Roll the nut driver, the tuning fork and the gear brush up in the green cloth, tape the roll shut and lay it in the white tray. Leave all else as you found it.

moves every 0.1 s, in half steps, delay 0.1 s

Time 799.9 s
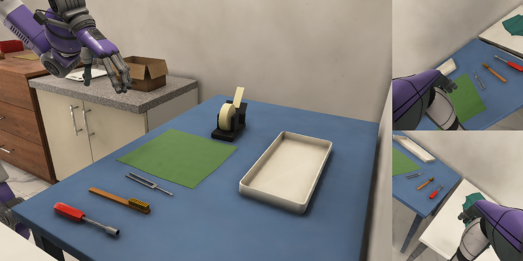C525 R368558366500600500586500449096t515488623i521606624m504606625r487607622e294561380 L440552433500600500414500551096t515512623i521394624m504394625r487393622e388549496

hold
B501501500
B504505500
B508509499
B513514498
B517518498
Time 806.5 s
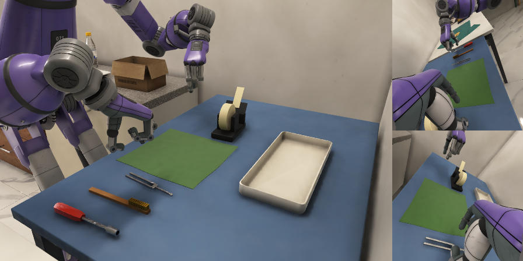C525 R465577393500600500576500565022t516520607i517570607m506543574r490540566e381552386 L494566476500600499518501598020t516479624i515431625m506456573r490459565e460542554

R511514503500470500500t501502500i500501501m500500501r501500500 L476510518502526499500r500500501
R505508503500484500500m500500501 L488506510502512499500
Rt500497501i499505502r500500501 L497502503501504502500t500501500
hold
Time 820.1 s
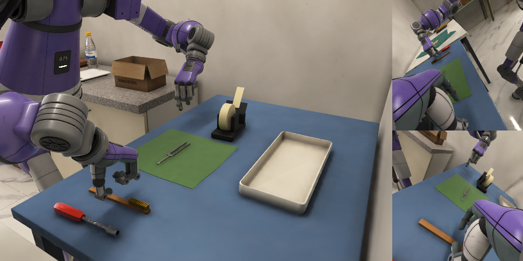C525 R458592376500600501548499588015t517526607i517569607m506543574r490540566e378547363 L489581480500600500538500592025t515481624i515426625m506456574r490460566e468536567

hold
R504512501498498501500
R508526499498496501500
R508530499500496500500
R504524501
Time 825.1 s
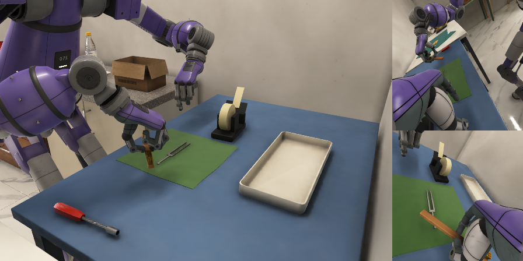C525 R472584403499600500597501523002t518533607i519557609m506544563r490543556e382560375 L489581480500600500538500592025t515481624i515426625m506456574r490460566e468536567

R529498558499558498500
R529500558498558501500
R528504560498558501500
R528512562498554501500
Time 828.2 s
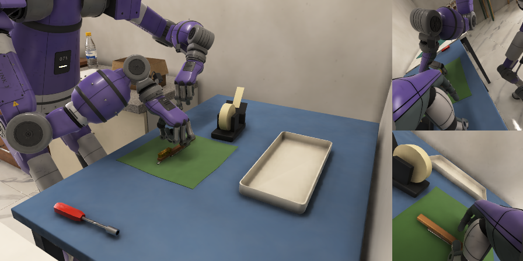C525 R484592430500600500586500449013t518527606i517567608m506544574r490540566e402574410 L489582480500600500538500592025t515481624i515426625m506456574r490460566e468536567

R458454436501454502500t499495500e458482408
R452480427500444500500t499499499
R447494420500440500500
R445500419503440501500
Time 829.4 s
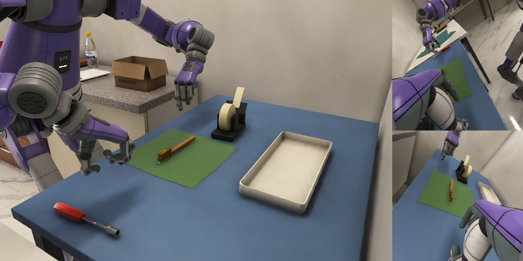C525 R451584380500600499572501569023t516521607i517574608m506544574r490540566e362540360 L489582480500600500538500592025t515481624i515426625m506456574r490460566e468536567

R448514424502446499500
R453528431500456500500
R465536450498474501500
R480536471499490503500
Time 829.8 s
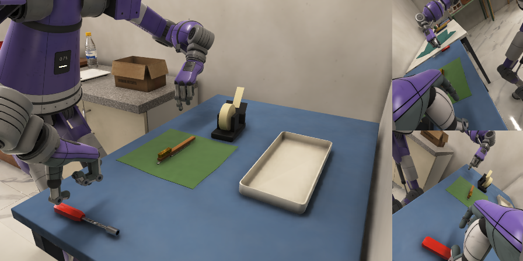C525 R441589365501600500548499588023t516521607i517574608m506544574r490540566e362537359 L489582480500600500538500592025t515481624i515426625m506456574r490460566e468536567

R490524488
hold
hold
R500500500500500500500
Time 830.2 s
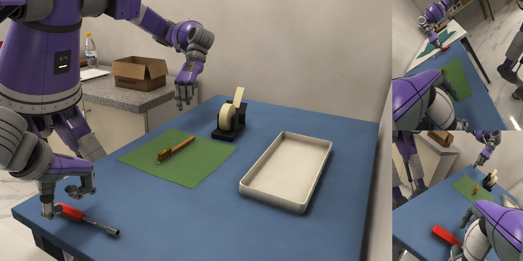C525 R440592364500600500547500588023t516521607i517574608m506544574r490540566e362538359 L489582480500600500538500592025t515481624i515426625m506456574r490460566e468536567

hold
hold
R504512499
R505526496500498500500
R506530498
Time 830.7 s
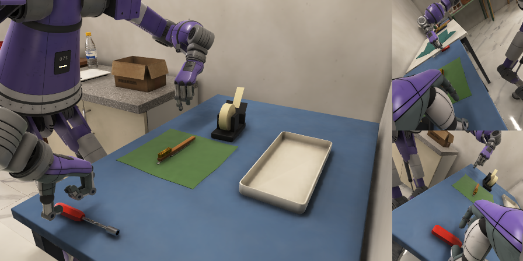C525 R440592363500600500547500588023t516521607i517574608m506544574r490540566e362538359 L489581480500600500538500592025t515481624i515426625m506456574r490460566e468536567

R503526497
R502520499
R500516500t501503500i500497500
R500510500t501505500i500495500
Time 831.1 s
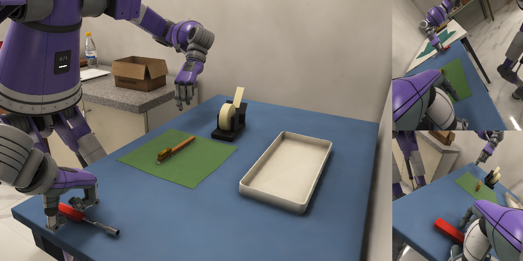C525 R441598363500600500546500589023t516521607i517574608m506544574r490540566e364541361 L489581480500600500538500592025t515481624i515426625m506456574r490460566e468536567

Ri501495500
Ri500495500
Rt500502500i501495500
Ri500495500
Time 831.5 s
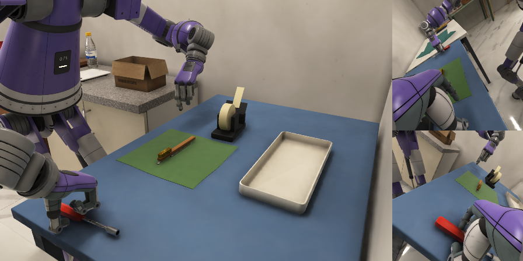C525 R441599363500600500546500589016t517525607i517568608m506544574r490540566e364542361 L489582480500600500538500592025t515481624i515426625m506456574r490460566e468536567

Rt500502500i501495500
Rt500503500i500495500
Rt501504500i501495500
Ri500499500
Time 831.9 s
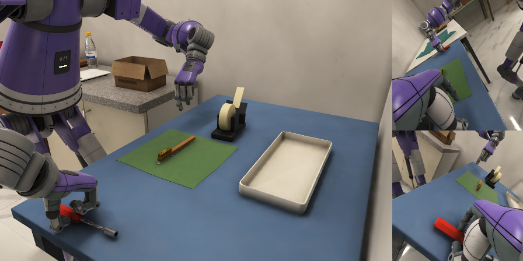C525 R441599363500600500546500589010t517528607i518562608m506544574r490540566e364542361 L489582480500600500538500592025t515481624i515426625m506456574r490460566e468536567

Rt500501498i500498498
Rt500503498i501495497m500500497r500500497
Rt500503498
Rt500504499i501494498m500500497r500500497
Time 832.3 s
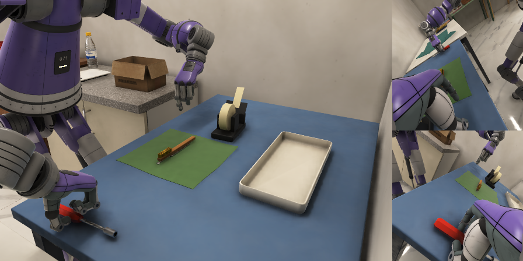C525 R441599363500600500546500589008t518529606i518561608m506544572r490540564e364542361 L489582480500600500538500592025t515481624i515426625m506456574r490460566e468536567

Rm500500497r500500497
Rm500500497
Rt500503498m500500497r500500497
hold
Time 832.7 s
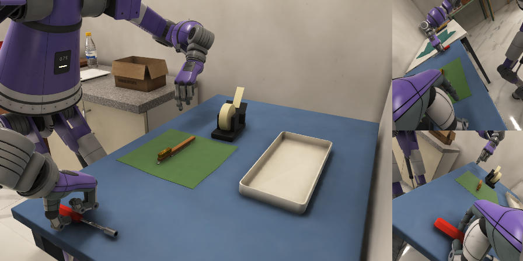C525 R441599363500600500546500589007t518530607i518561608m507544569r490540561e364542361 L489582480500600500538500592025t515481624i515426625m506456574r490460566e468536567

Rm500500497r500501497
hold
hold
Rm500501497r500501498
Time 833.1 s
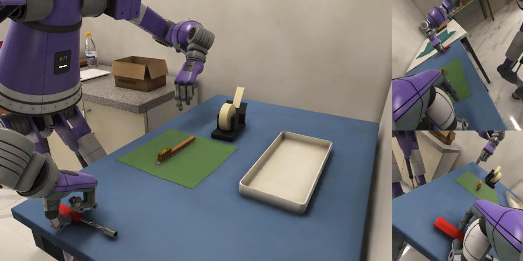C525 R441599363500600500546500589007t518531607i518561608m507544565r490541558e364542361 L489582480500600500538500592025t515481624i515426625m506456574r490460566e468536567

hold
hold
Rr500502499
R500496500
R500488500
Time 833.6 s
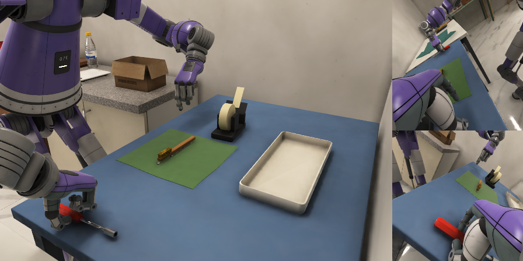C525 R441599363500600500546500589008t518531607i518561608m507545563r490542556e364542361 L489582480500600500538500592025t515481624i515426625m506456574r490460566e468536567

R500480500
R500474500
R500470500
R500470500
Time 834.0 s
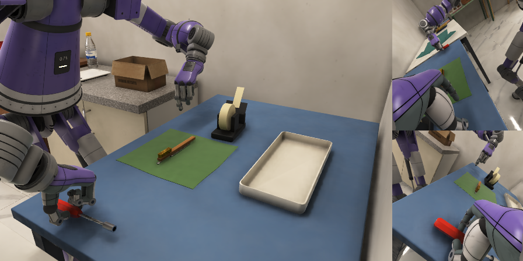C525 R441596363500600500546500589008t518531607i518561608m507545563r490544555e364540360 L489582480500600500538500592025t515481624i515426625m506456574r490460566e468536567

R500480500
hold
hold
hold
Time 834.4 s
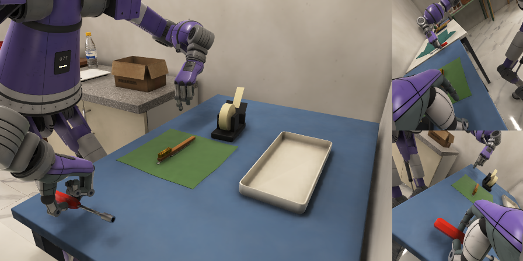C525 R441591363500600500546500589008t518531607i518561608m507545563r490544555e363539359 L489582480500600500538500592025t515481624i515426625m506456574r490460566e468536567

R516494516501512497500
R536488533501524496500
R554480550501540496500
R568476562502552493500
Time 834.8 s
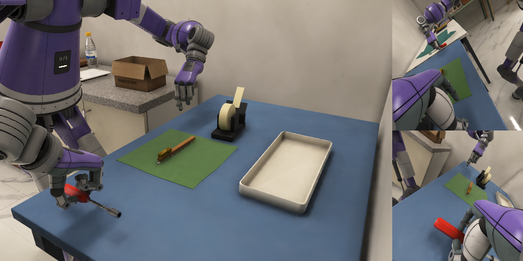C525 R448589369502600500560499580008t518531607i518561608m507545563r490544555e363540360 L489582480500600500538500592025t515481624i515426625m506456574r490460566e468536567

R576474572501558491500
R576474574501558491500
R572476576503558491500
R572478580503558491500
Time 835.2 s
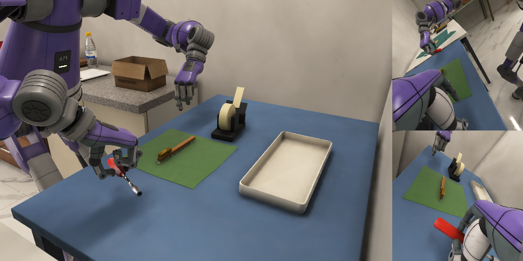C525 R462584382507600499585495552008t518531607i518561608m507545563r490544555e366544362 L489582480500600500538500592025t515481624i515426625m506456574r490460566e468536567

R565486584503558491500e554576558
R560490588501560489500
R548502596501562491500
R537512602501562491500
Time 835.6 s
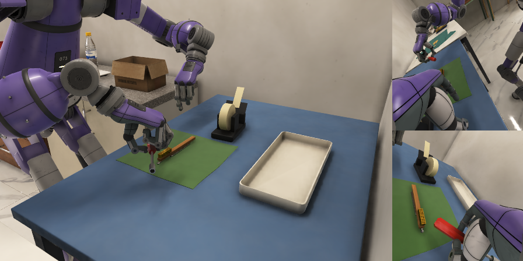C525 R476582401513599497599488511008t518531607i518561608m507545563r490544555e377559374 L489582480500600500538500592025t515481624i515426625m506456574r490460566e468536567

R523524606501558491500
R516532610501558491500
R509536608502556493500
R504536599500548494500
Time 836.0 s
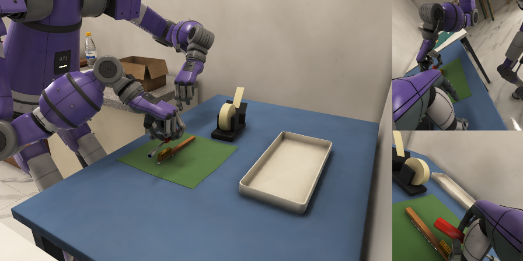C525 R481587423517598493593482468008t518531607i518561608m507545563r490544555e387575402 L489581480500600500538500592025t515481624i515426625m506456574r490460566e468536567

R502536571499532496500
R503536541499520498500e501504544
R503532516
R501526504t499502499i501495498
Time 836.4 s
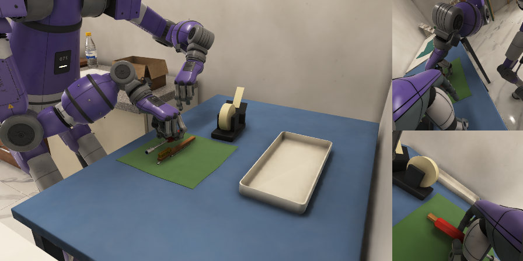C525 R482594436517598489583479448008t518531607i518561608m507545563r490544555e389578422 L489581480500600500538500592025t515481624i515426625m506456574r490460566e468536567

R500516500t499501499i500498499
R497506499t500499500i500501500
R498502501i500501500
R496500501t501498500i500502499
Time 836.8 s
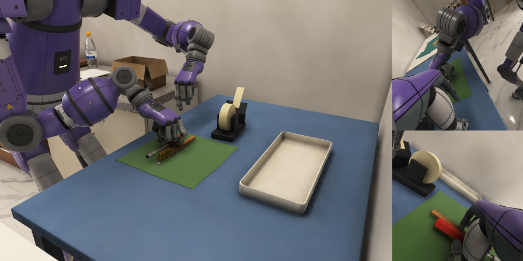C525 R482597436517598489583479448009t517530607i518563609m507545563r490544555e388578422 L489581480500600500538500592025t515481624i515426625m506456574r490460566e468536567

Rt500497500i500502499
R496500501t499495500i499506500m500499503r500499503
Rt499497500i499504500m500499507r500497506
R500498500m500498507r500497507
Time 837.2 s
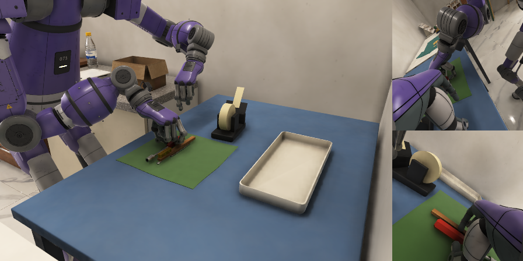C525 R481597437517598489583480448015t517526607i517567608m507544564r490543557e388578422 L489582480500600500538500592025t515481624i515426625m506456574r490460566e468536567

R500480500m500500506r500498506
R499462496500498500500t500498500i500503500m500500505r500499505
R491456473501484502500t499494500i499507499r500500503
R482460449500466506500r500500502
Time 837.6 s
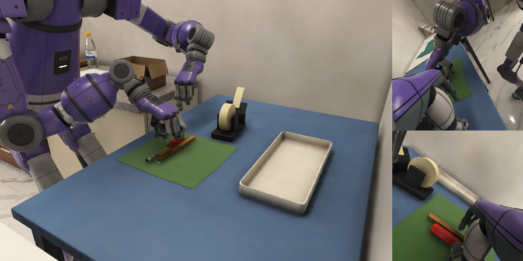C525 R481592436517598490584480450017t517524607i517569608m507543573r490540565e389578422 L489582480500600500538500592025t515481624i515426625m506456574r490460566e468536567

R474464433498452507500e478484392
R471472428499448509500i500501500m500500501e471472377
R469476422499446509500e466460372
R466478425499446509500e459448379
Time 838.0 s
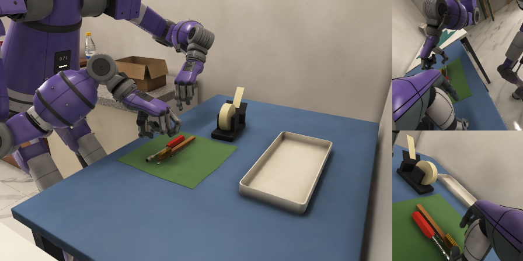C525 R474584419514599494598485487025t516519607i516575607m507543574r490540566e382573396 L489582480500600500538500592025t515481624i515426625m506456574r490460566e468536567

R460482429499446509500e452436383
R456486434501448508500
R445494440501448510500
R432498446501446510500
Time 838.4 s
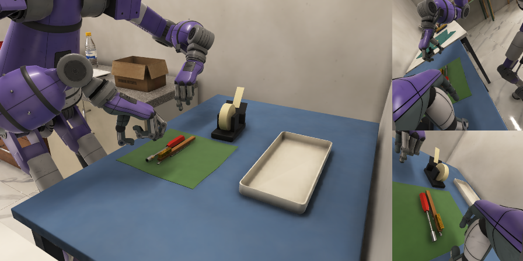C525 R466581407510599497597490522025t516519607i516575607m507543574r490540566e374562378 L489582480500600500538500592025t515481624i515426625m506456574r490460566e468536567

R418504455501446510500
R410504462501448510500
R409504470501452508500
R412506476501456508500
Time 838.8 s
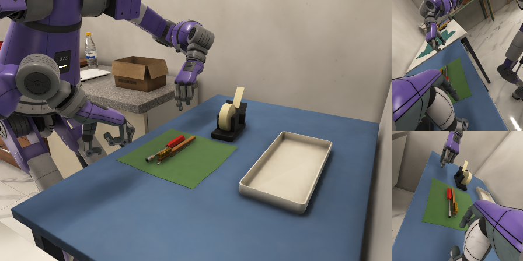C525 R446582397504600500579497561025t516519607i516575607m507543574r490540566e355538361 L489582480500600500538500592025t515481624i515426625m506456574r490460566e468536567

R432506484500466506500
R456504489500478506500
R477504495501490504500
R493502498501496502500
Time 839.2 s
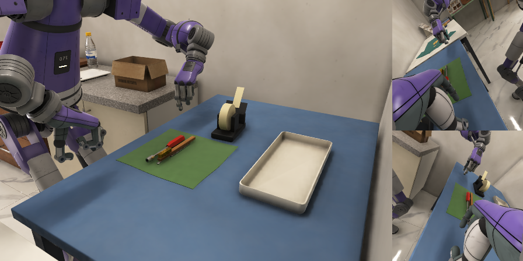C525 R435582394500600500567500574025t516519607i516575607m507543574r490540566e350529359 L489582480500600500538500592025t515481624i515426625m506456574r490460566e468536567

hold
hold
hold
Rt501498504i499503506
Rt502491512i498513514
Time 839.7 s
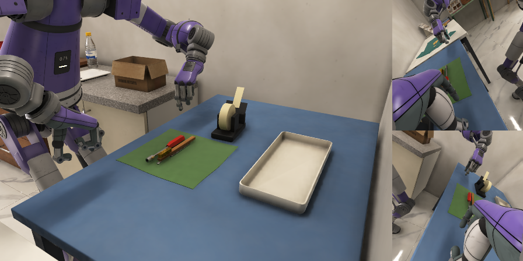C525 R435582394500600500567500574025t516519607i516575608m507543574r490540566e349528359 L489582480500600500538500592025t515481624i515426625m506456574r490460566e468536567

Rt500480516i498524516
Rt498473512i500526509
Rt499478504i501516502
Rt499488499i501506499
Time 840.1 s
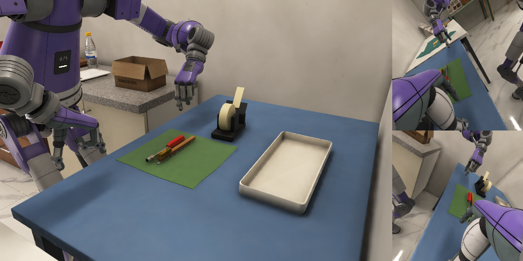C525 R435582394500600500567500574063t516495624i514603624m507543574r490540566e349528359 L489582480500600500538500592025t515481624i515426625m506456574r490460566e468536567

hold
Rt499498500
hold
hold
hold
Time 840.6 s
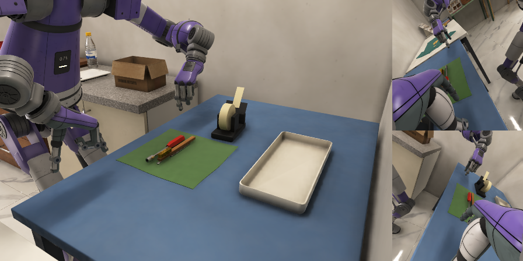C525 R435582394500600500567500574072t515487623i515605623m507543574r490540566e349528359 L489582480500600500538500592025t515481624i515426625m506456574r490460566e468536567

hold
R517496501500512500500t500509502i500489502 L500498481499502498500
R534494502500526500500t500515502i500483502 L499498458499504496500
R551494503500540500500t500516501i500483501 L495498432496506493500
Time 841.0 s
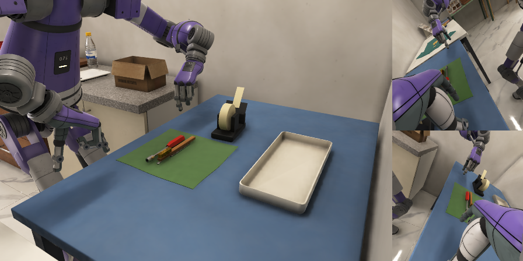C525 R437582395500600500571500570065t515492624i515599625m507543574r490540566e350529359 L489581478501600500539500592025t515481624i515426625m506456574r490460566e469537566

R560498504500550500500t500511500i500489500 L488500416495510491500
R568498508500558500500t500508499 L471506409495512491500
R570498509500560500500t500503500i500494500m500500499 L455514412494510489500
R566500510499560498500t500502500i500499500m499500500e561578539 L439522440495508491500
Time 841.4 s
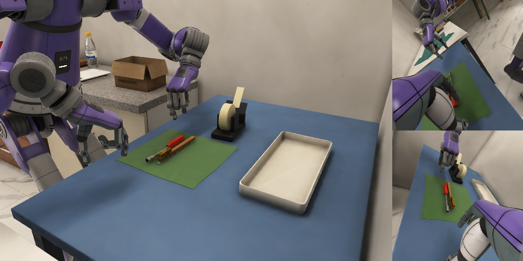C525 R451581396499600500592500539042t515507624i515585625m507543574r490540566e358540362 L485582460507600496546500589025t515481624i515426625m506456574r490460566e475547552

R562504512499560498500t500502500 L427528469496508493500
R558508517500560500500 L436524489496506495500
R551512522498560501500 L456518495497504497500
R538522528498560501500m501500500 L479510498
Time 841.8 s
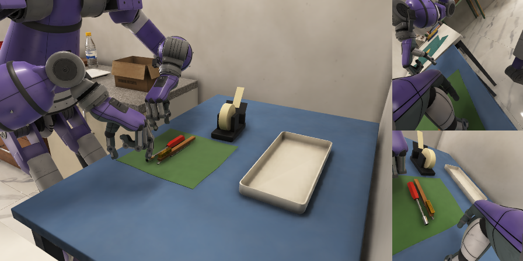C525 R465583399500600501600500490040t515509624i515584625m506543574r490540566e375560374 L471588453512599493550500587025t515481624i515426625m506456574r490460566e471556546

R524532536500560500500
R509540541498554501500
R500544540498546501500 L500500500
R498540526498530501500
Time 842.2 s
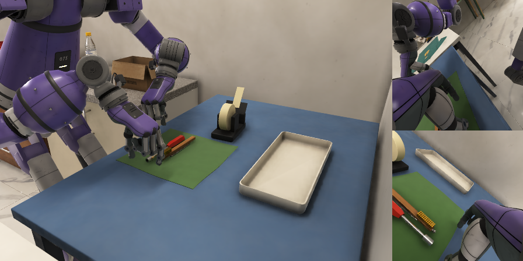C525 R468589406500600501589501455039t515510624i515584625m507543574r490540566e382568387 L470588453512599493550500586025t515481624i515426625m506456574r490460566e470556547

R497534511
R499520503500504500500
hold
hold
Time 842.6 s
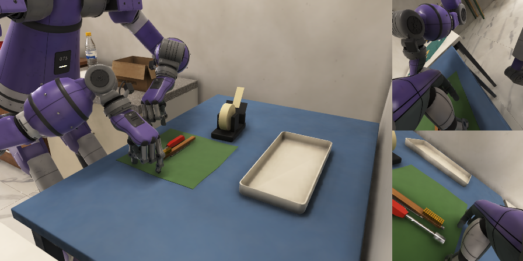C525 R468595409500600500584501446039t515510624i515584625m507543574r490540566e381572394 L470588453512599493550500586025t515481624i515426625m506456574r490460566e470556547

hold
R500502500
R500504500499498498500
R500506500
R500506500
